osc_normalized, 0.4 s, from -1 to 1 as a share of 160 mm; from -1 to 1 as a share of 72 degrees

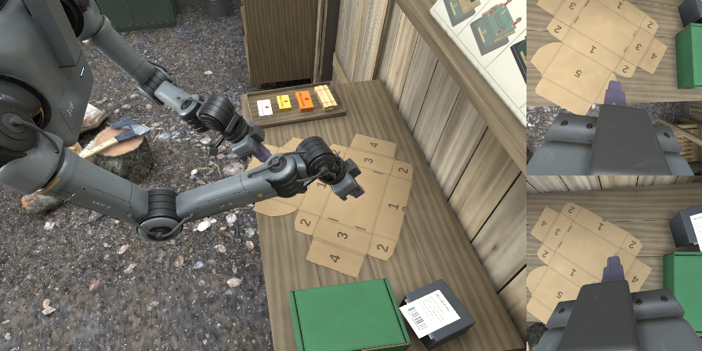R 705 -174 218, 58 10 -81, 17 -98 0, 0. L 503 -35 217, 58 -11 -81, -18 -98 0, 0. Base. Camera 434 -738 989, 4 65 -76, 99 -12 -5

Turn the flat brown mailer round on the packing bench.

[0.000, 0.001, -0.224, 0.000, 0.000, 0.000, 1.00, -0.001, 0.000, -0.221, 0.000, 0.000, 0.000, 1.00, 0.000, 0.000, 0.000]
